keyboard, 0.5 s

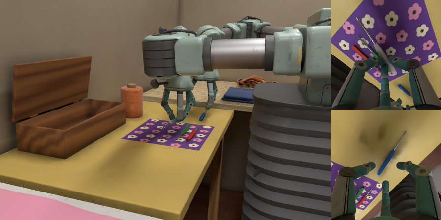R 152 258 1122, 0 100 0, 96 0 -27, 56, tips 0 -36 147, 31 18 146, -31 18 147. L 46 265 946, 0 100 0, -90 0 43, 10, tips 0 15 146, 8 -8 144, -9 -8 144. Base. Camera 316, 1 25 97, 100 -3 0

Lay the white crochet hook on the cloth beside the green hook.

L> d3 f25 w6 q3 x10
